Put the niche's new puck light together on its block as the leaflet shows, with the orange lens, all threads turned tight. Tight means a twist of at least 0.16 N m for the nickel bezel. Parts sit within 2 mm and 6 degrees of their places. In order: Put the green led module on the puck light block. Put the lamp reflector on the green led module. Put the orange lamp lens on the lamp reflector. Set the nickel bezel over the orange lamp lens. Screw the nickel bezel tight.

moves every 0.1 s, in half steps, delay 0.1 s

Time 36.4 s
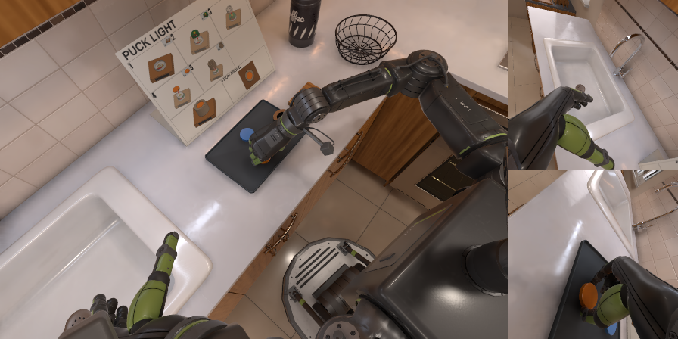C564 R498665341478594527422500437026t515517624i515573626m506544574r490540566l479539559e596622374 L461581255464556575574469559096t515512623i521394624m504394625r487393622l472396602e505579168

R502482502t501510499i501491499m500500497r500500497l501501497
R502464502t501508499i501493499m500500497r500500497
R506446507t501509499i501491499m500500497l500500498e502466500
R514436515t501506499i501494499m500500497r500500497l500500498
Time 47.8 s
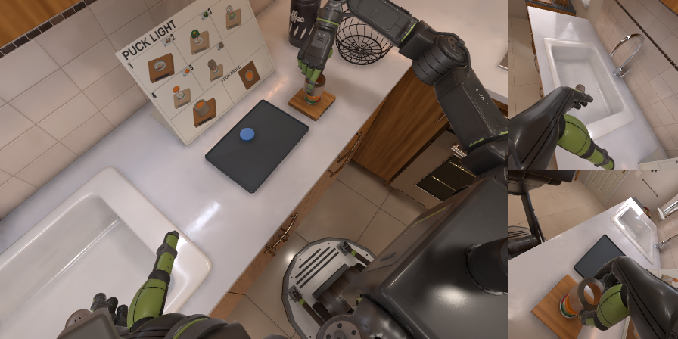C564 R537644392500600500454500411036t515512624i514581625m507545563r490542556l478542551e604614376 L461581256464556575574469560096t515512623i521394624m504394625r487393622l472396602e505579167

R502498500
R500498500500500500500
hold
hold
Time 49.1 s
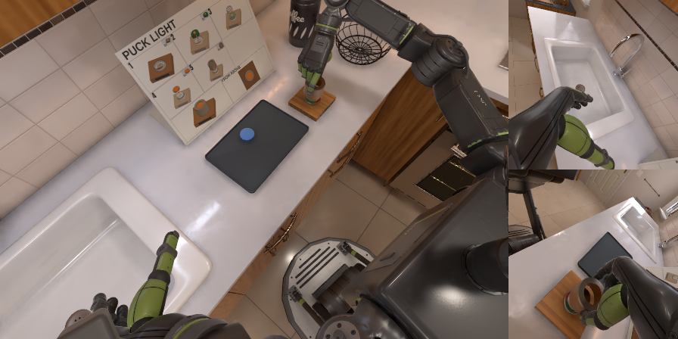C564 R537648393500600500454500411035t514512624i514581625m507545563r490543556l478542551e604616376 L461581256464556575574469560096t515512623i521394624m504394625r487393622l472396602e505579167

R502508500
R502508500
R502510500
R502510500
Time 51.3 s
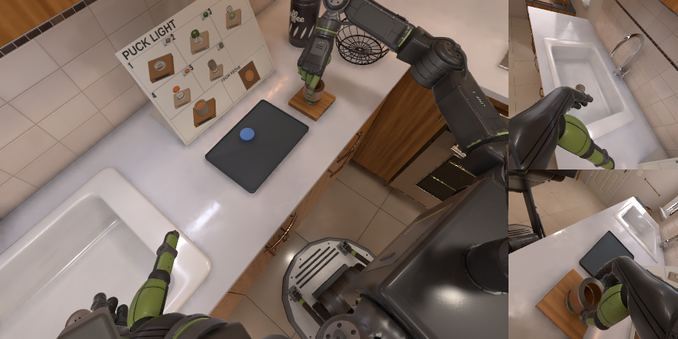C564 R537648393500600500454500411035t514512624i515581625m507545563r490543556l478542551e604616376 L461581256464556575574469560096t515512623i521394624m504394625r487393622l472396602e505579167

R502492500
hold
hold
R504498501
R507500503
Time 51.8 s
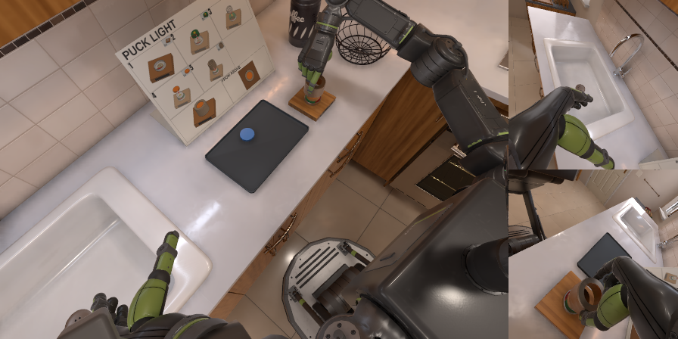C564 R537646393500600500454500411036t514512624i515581625m507545563r490543556l478542551e604616376 L461581256464556575574469560096t515512623i521394624m504394625r487393622l472396602e505579167

R507502503
R504506501
R502508500
R500510500
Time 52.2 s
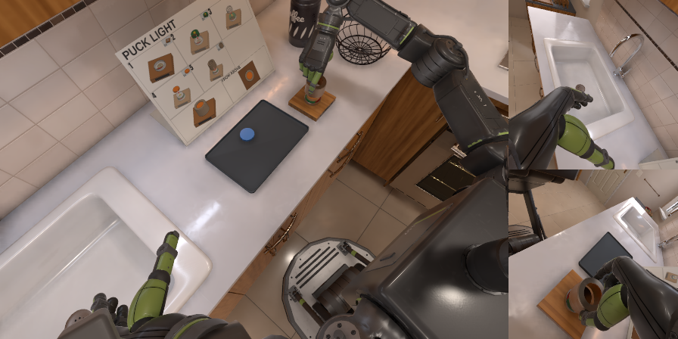C564 R538648393500600500454500411036t514512624i515581625m507545563r490543556l478542551e604616376 L461581256464556575574469560096t515512623i521394624m504394625r487393622l472396602e505579167

R500510500
R502508498
R502508498
R502508500
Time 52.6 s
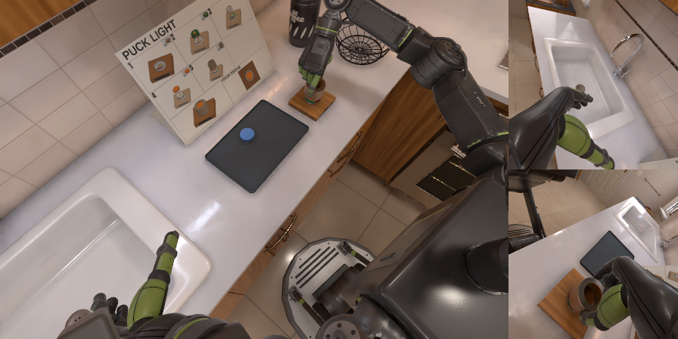C564 R538650393500600500454500411036t514512624i515581625m507545563r490543556l478542551e604618376 L461581256464556575574469560096t515512623i521394624m504394625r487393622l472396602e505579167

R502508500
R502508500
R502510500
R502510500
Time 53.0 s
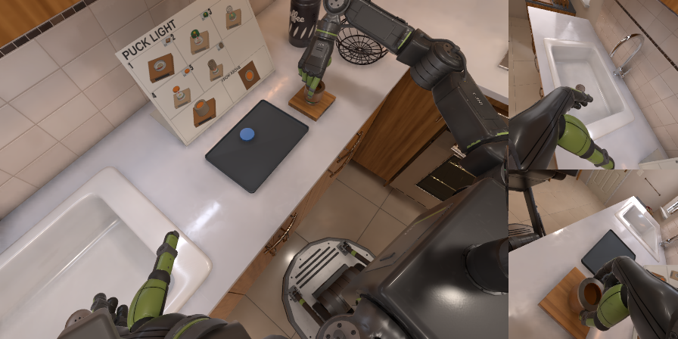C564 R538652393500600500454500411036t514512624i515581625m507545563r490543556l478542551e605619376 L461581256464556575574469560096t515512623i521394624m504394625r487393622l472396602e505579167

R502508500
R502508500
R502508500
R502504500
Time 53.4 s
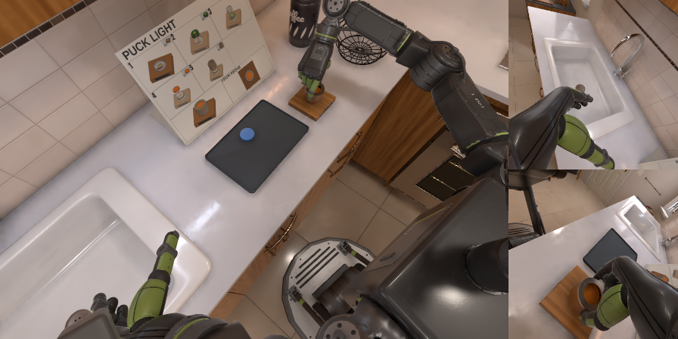C564 R538655393500600500454500411036t514512624i515581625m507545563r490543556l478542551e605621376 L461581256464556575574469560096t515512623i521394624m504394625r487393622l472396602e505579167

R502502500
R502502500
R502504500
R502498500
hold
Rt503519498i502482498
hold
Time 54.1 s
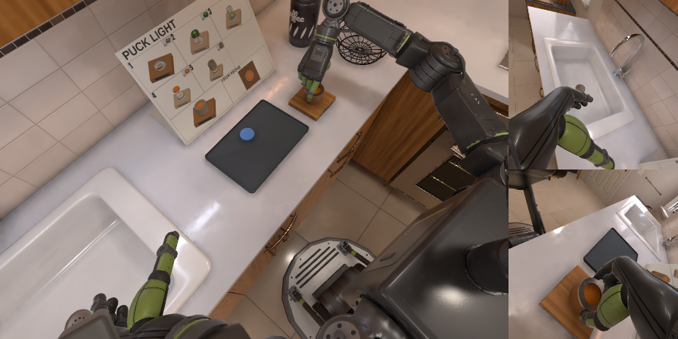C564 R538655393500600500454500411036t514512624i515581625m507545563r490543556l478542551e605621376 L461581256464556575574469560096t515512623i521394624m504394625r487393622l472396602e505579167

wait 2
R502500500500508500500t502521497i502480497
R502500502500544500500t502523497i502478497
R502502502500578500500i502478496
R504504501500594500500
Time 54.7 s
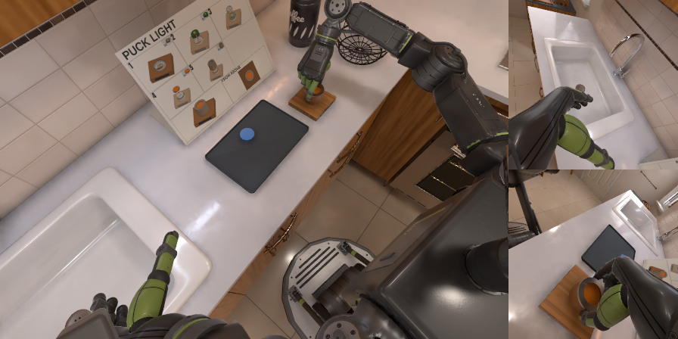C564 R538655393500600500436500423035t515512624i515581626m507545563r490543556l478542551e615623377 L461581256464556575574469559096t515512623i521394624m504394625r487393622l472396602e505579167

R504504501500596500500
R502504502500598500500
R502504502500598500500
R502504500500598502500
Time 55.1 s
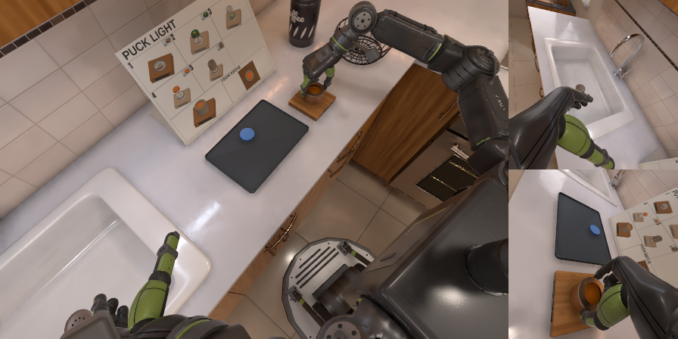C564 R538655393501600500404501474035t514513624i515581625m507545563r490543556l478542551e628623377 L461581255464556575574469559096t515512623i521394624m504394625r487393622l472396602e505579167

R502506500500598502500
R502506500500596500500t503521497i502478497
R500506500500596498500
R500506500500598498500
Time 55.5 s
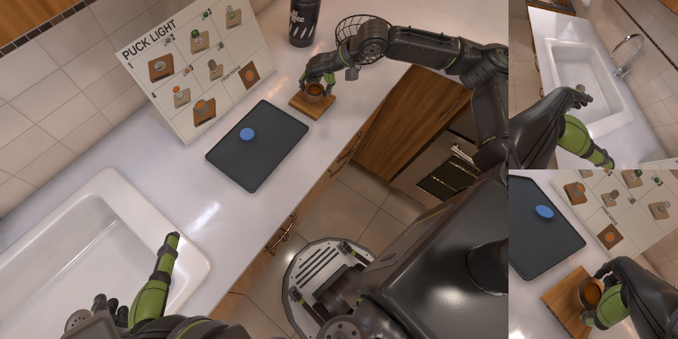C564 R538656393500600500410500543035t514513624i515581625m507545563r490543556l478542551e635621375 L461581255464556575574469559096t515512623i521394624m504394625r487393622l472396602e505579167

R500508500500598500500
R500508500500598500500t503522497i501477496
R500506500500598498500
R500508500499598496500t503520497i502479497
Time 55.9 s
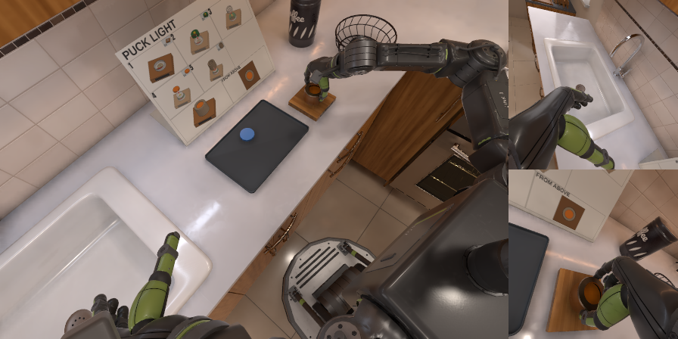C564 R538656393499600500460499592035t514513624i515581625m507545563r490543556l478542551e625619377 L461581255464556575574469559096t515512623i521394624m504394625r487393622l472396602e505579167

R500508500499568496500t501509499i501491499
R500506500500530498500t499500500i501501500
R502506500500508498500t500498500i500503500
Rt501496500i501504500
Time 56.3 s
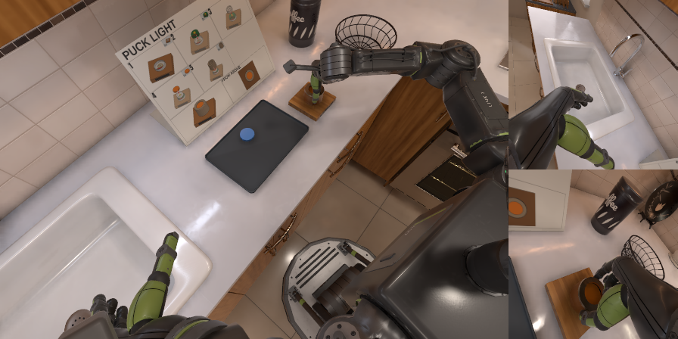C564 R538656393499600500508500600036t514512624i515582625m507545563r490543556l478542551e612619377 L461581255464556575574469560096t515512623i521394624m504394625r487393622l472396602e505579168

Rt501493500i500506500m500499504r500499502l500499501
Rm500500506r500500504l501498505
R500494500t501497500i500502500m500500506r500499505l500499503
R500490500500498500500m500500506r500499503l501498505
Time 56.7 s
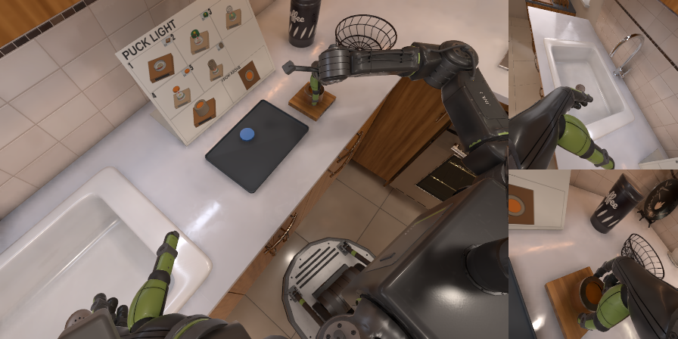C564 R538657393500600500508500600045t515506624i515588625m507544566r490542558l478541553e612619377 L461581255464556575574469560096t515512623i521394624m504394625r487393622l472396602e505579167

R502492500500472500500t500501500i500499500m500499505r500497504l500500503
R502496500500434500500
R504496501500410500500m500500502r500498503l500500502
R504496501500404502500r500500502
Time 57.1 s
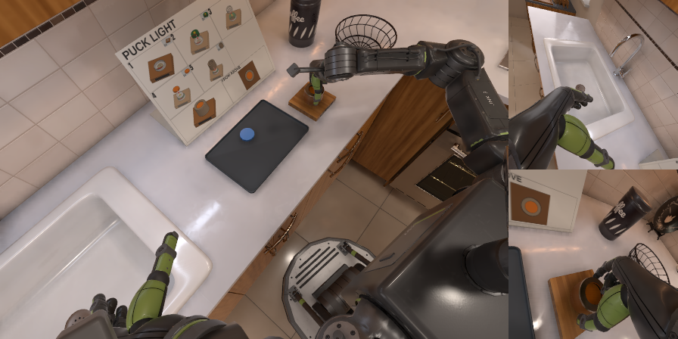C564 R537656393501600500477500597045t515506624i515588625m507543573r490540563l478540557e621620377 L461581255464556575574469559096t515512623i521394624m504394625r487393622l472396602e505579167

R502498502500404502500
R502498502500402502500r500501501l501500501
R502498502498402502500r500501501
R500498502498404502500
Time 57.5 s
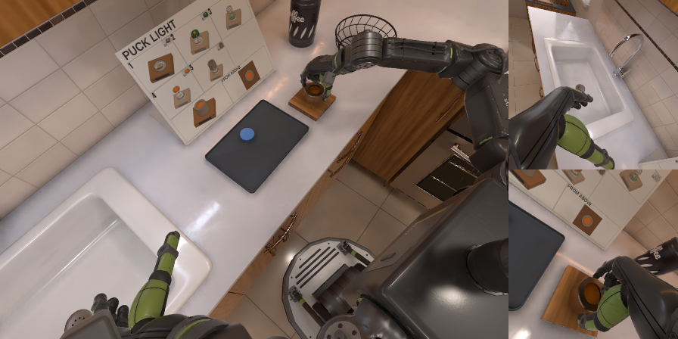C564 R538655393501600501419500558045t515506624i515588625m507544574r490540565l478540559e634623376 L461581255464556575574469559096t515512623i521394624m504394625r487393622l472396602e505579167

R500498502500404502500l500499501
R500498502500404502500
R500500500500404500500
R500500500500404500500
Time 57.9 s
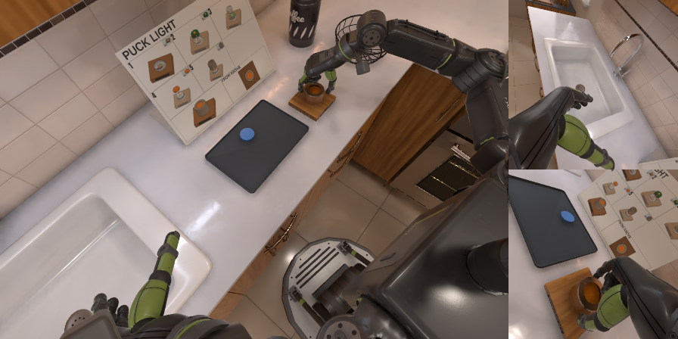C564 R538655393501600500400501500045t515506624i515588625m507544574r490540566l478539560e632625376 L461581255464556575574469559096t515512623i521394624m504394625r487393622l472396602e505579167

R500500500500404502500
R500500498500404502500
R500500498500404500500
R500498498500418500500
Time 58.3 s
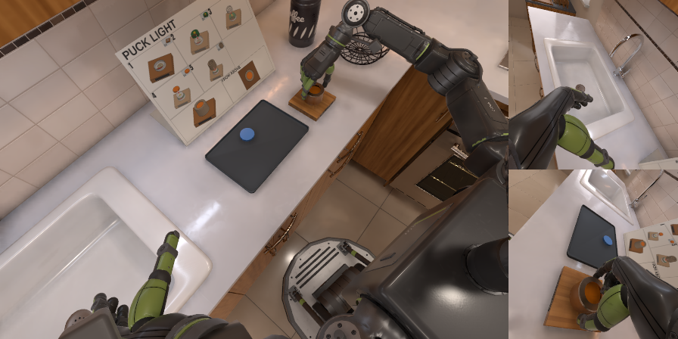C564 R538655393499600500425500434045t515506624i515588625m507544574r490540566l478539560e617626377 L461581256464556575574469560096t515512623i521394624m504394625r487393622l472396602e505579167

R500498498500454500500
R502498500
hold
hold
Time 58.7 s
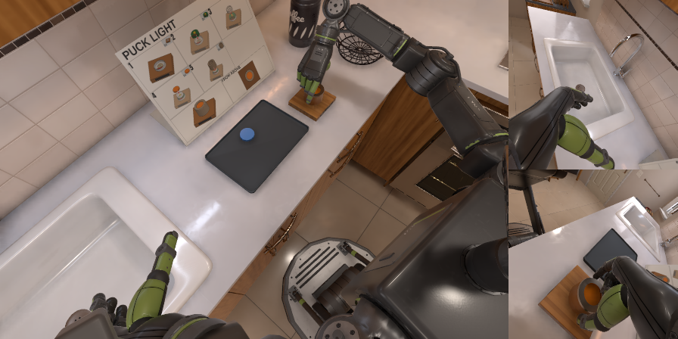C564 R538655393499600499454499411045t515506624i515588625m507544574r490540566l478539560e604624376 L461581256464556575574469560096t515512623i521394624m504394625r487393622l472396602e505579167

Rt500505500i500494500
hold
Rt500505500i500494500
Rt500504500i500495500
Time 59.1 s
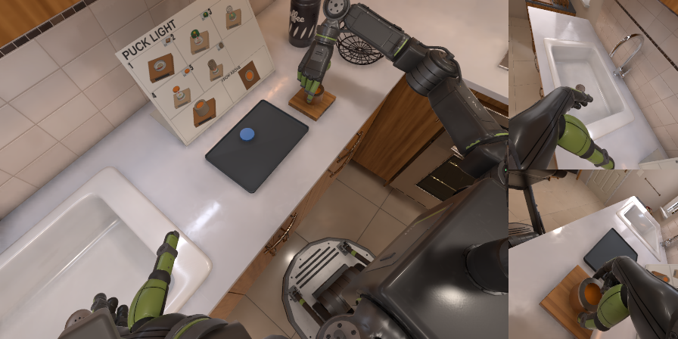C564 R538655393499600500454499411039t515509624i515584625m507544574r490540566l478539560e604624376 L461581256464556575574469560096t515512623i521394624m504394625r487393622l472396602e505579167

R502500500t500506500i500493500l501500499
R502502500t501515499i501484499m500500497r500500497l501500497
R502504500t501525496i502476496
R502506500t502525496m500500497r500500497
R502506502t502527496i503475495m500500497r500500497l501501497
Rm500500497
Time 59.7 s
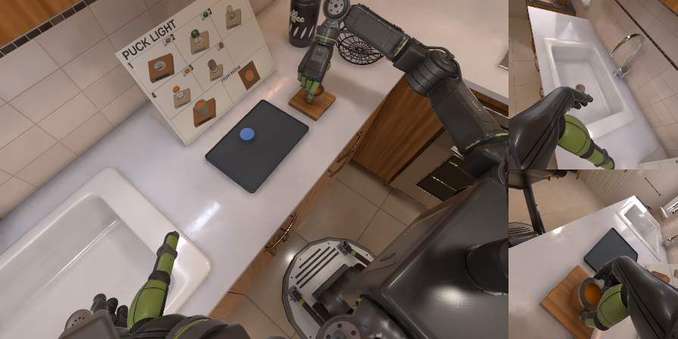C564 R538656393499600500454499411035t515512624i515580625m507544571r490540563l479539557e605625376 L461581255464556575574469559096t515512623i521394624m504394625r487393622l472396602e505579167

Rm500500497r500500497
Rt501525496m500500497r500500497l500500498
hold
R502508500t501524496i502476496m500500497r500501497l500500498
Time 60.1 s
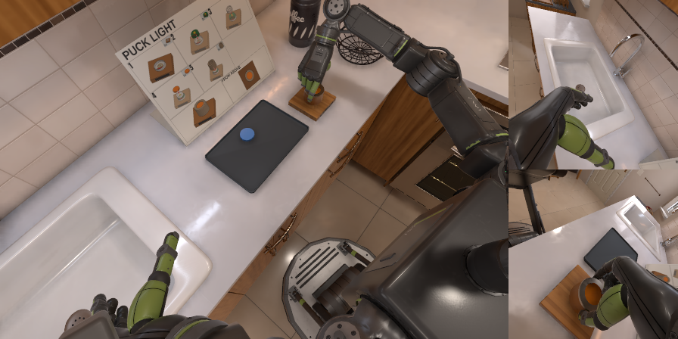C564 R538656393499600500454499411035t515512624i516580625m507544567r490540559l479540554e605625376 L461581255464556575574469559096t515512623i521394624m504394625r487393622l472396602e505579167

R502508502500514498500
R500506502500550498500
R503506503500582498500i501477496m500501498r500501499l500501499
R503506503500596500500
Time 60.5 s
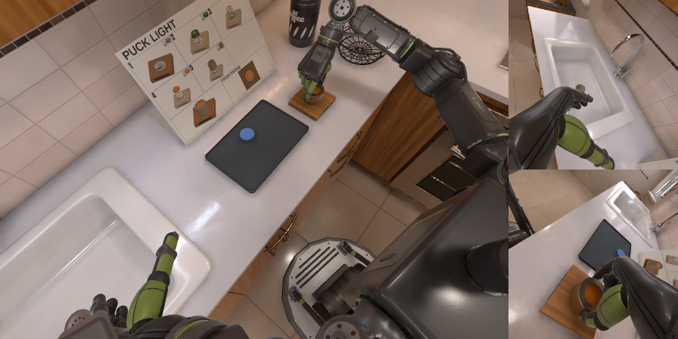C564 R538656393500600500434500424035t514512624i516580625m507544564r490541557l479540552e609626377 L461581255464556575574469559096t515512623i521394624m504394625r487393622l472396602e505579167

R503506503500598500500t503523497r499501499l500501499
R503506503500598500500t502522497i502478496r499501499l500501499
R503506505500598500500t502521497i502479497
R503508503500598500500r500501499
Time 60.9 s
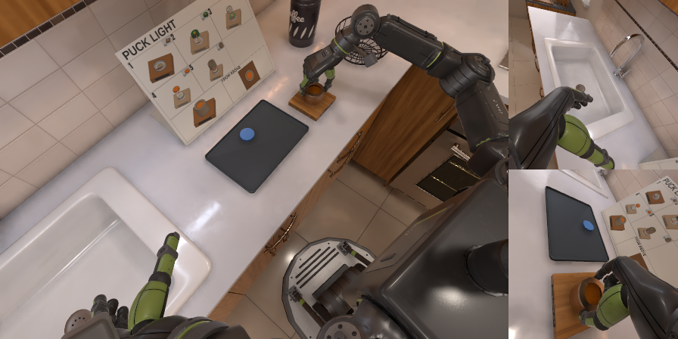C564 R538656393500600500400500494036t515512624i515581625m507545563r490542556l478541551e630628376 L461581255464556575574469559096t515512623i521394624m504394625r487393622l472396602e505579167

R503508503500598500500
R503508503500598500500
R503508503500598500500
R503508503500598498500t500521497
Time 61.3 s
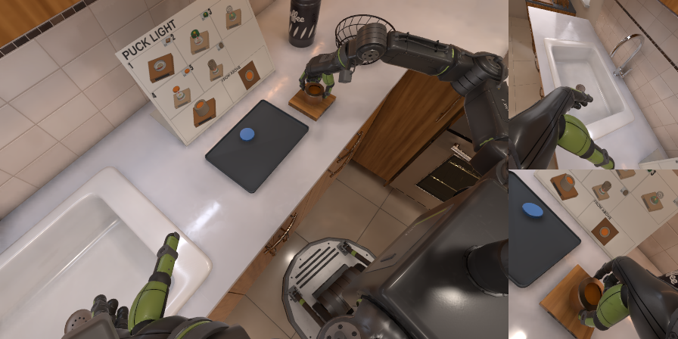C564 R538656393500600500421500561036t516512624i515581625m507545563r490543556l478542551e632627376 L461581255464556575574469559096t515512623i521394624m504394625r487393622l472396602e505579167

R503508503500598498500
R503510503500598498500
R503510503500598498500
R503508503500594498500t501517498i502483498
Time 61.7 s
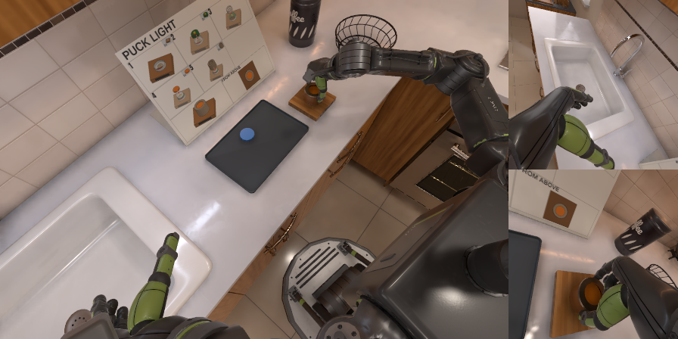C564 R538656393499600500471500596036t515512624i515580625m507545563r490543556l478542551e622626377 L461581255464556575574469560096t515512623i521394624m504394625r487393622l472396602e505579167

R505508503500564498500t501507500i501493500
Rt501499500i500501500
R505508503500506498500t501497500i500503500
Rt501496500i500505500
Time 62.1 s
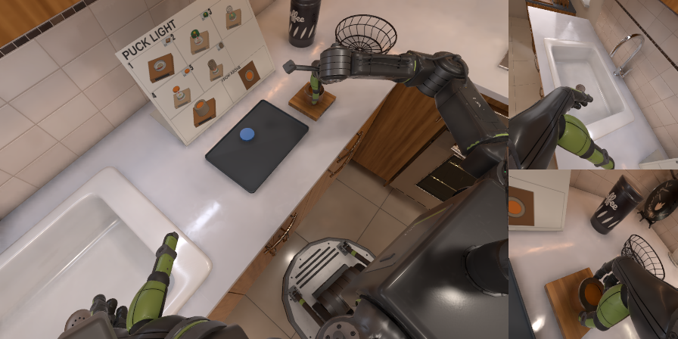C564 R538657394500600500508500600038t515510624i515581625m507545563r490543556l478542551e611626377 L461581255464556575574469559096t515512623i521394624m504394625r487393622l472396602e505579168

R502500502t500495500i500507500m500499505r500499502l500499501
Ri500505500m500498507r500498506l501498505
R500494498t500499500i500502500m500498508r500499504l500499504
R500490500500496500500m500500506r500501505l500499503
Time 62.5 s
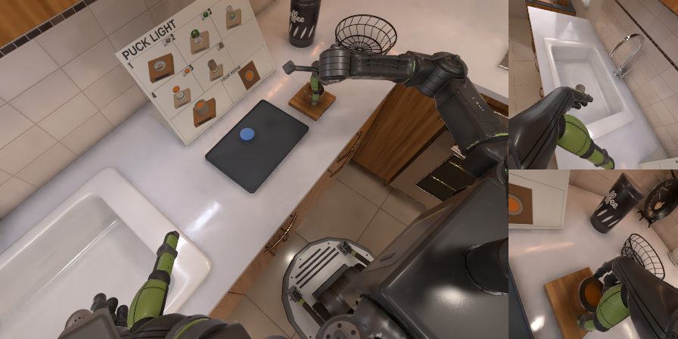C564 R538657394500600500508500600046t516505624i515588625m507543568r490541559l478540554e611627377 L461581255464556575574469560096t515512623i521394624m504394625r487393622l472396602e505579167

R500490500500464500500m500501504r500499504l500500502
R502494502500426500500r500499505
R504496501500408500500m500500502l501500502
R504496499498404502500
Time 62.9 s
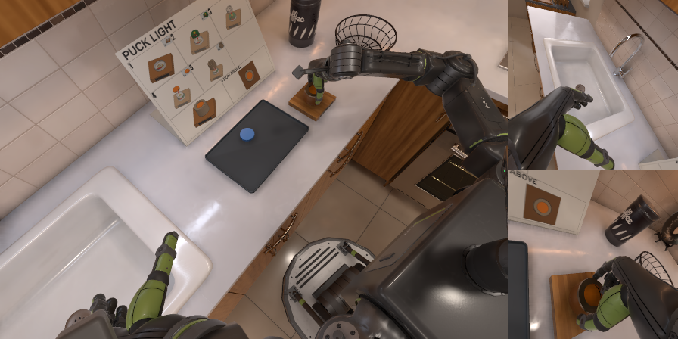C564 R538656394501600500473500596045t516505624i515588625m507544573r490540565l478540556e617626377 L461581255464556575574469559096t515512623i521394624m504394625r487393622l472396602e505579167

R502498500498402502500r500500501l500500502
R500498500500404502500l500500502
R500498500500404502500
R500498500498404502500
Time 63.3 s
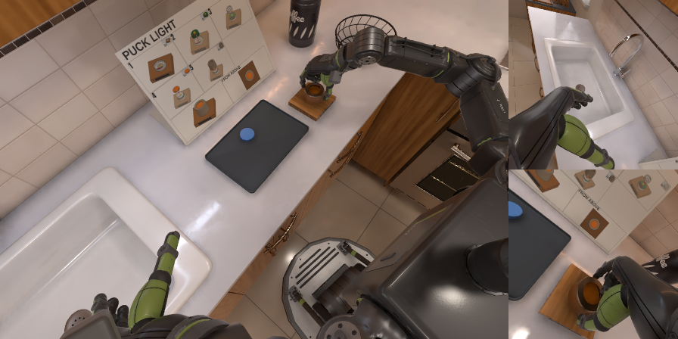C564 R538655393501600500412501548045t516505624i515588625m507543574r490540566l478540559e632629376 L461581255464556575574469559096t515512623i521394624m504394625r487393622l472396602e505579167

R500500502498402502500
R500500500500402502500
R500498498500404502500
R500500498500404502500
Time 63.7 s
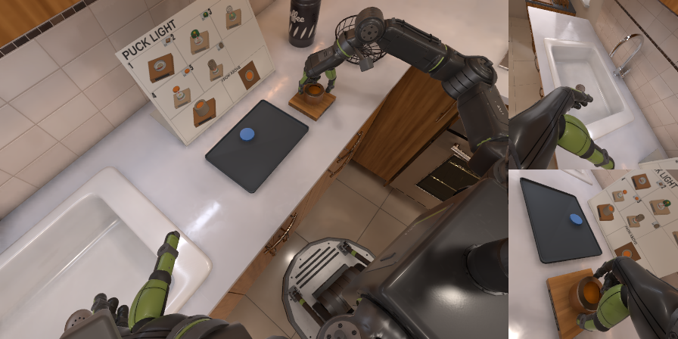C564 R538656393500600500401500487045t516505624i515588625m507543574r490540566l478540559e630630376 L461581256464556575574469559096t515512623i521394624m504394625r487393622l472396602e505579167

R500500498500402500500t499502500i500498500
R500498498500402500500t499505500i500495500
R500498498500404500500
R502498498500426500500t500505500i500495500
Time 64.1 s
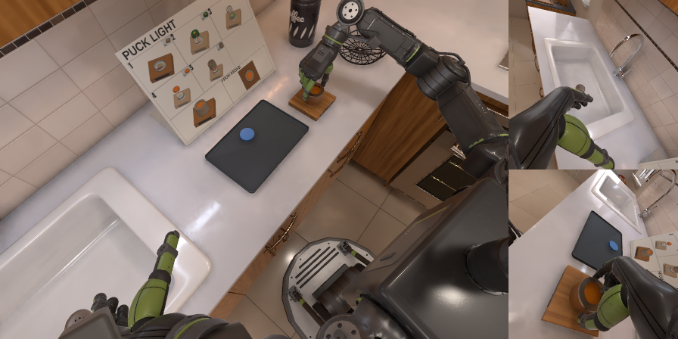C564 R538656393499600500440499420039t515509624i515584625m507543574r490540566l478540559e608629376 L461581256464556575574469560096t515512623i521394624m504394625r487393622l472396602e505579167

R502498498500462500500t500504500i500495500
hold
R504502499t500513499i501488499m500500497r500500498l501500498
R502506502502522500500t501523497i502479497r500500497
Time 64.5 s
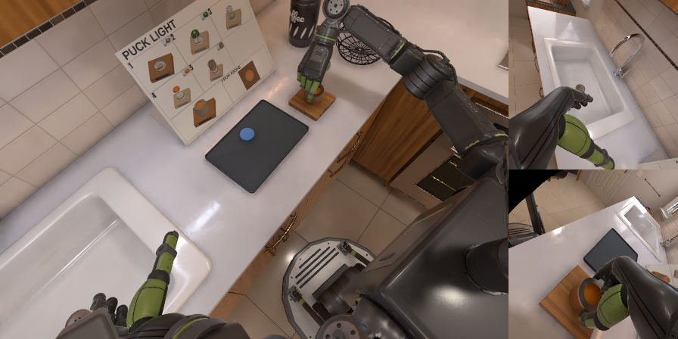C564 R538655393499600499454499411037t515510624i515582625m507543574r490540566l478540559e603627376 L461581256464556575574469560096t515512623i521394624m504394625r487393622l472396602e505579167

R502506502502560498500t502525497i503477496m500500497l501500497
R503506503500588498500t502527496i502475495m500500497r500500497
R503506503500596500500m500500497r500500497l500500498
R503506503500598500500m500500497l500500498
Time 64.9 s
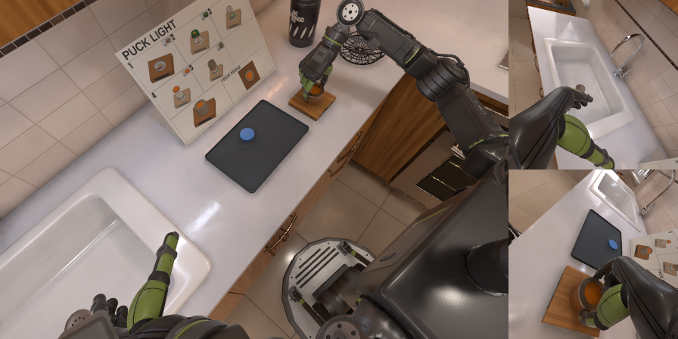C564 R538656393500600500420500440035t514512624i515580625m507543570r490540562l479540556e614631376 L461581255464556575574469559096t515512623i521394624m504394625r487393622l472396602e505579167

R503506503500600500500m500500497r500500497l500500498
R503508503500598500500t502525496m500500497l500501498
R503508503500598500500
R503508503500598500500t502524496i503477496m500500497r500501497l500501498
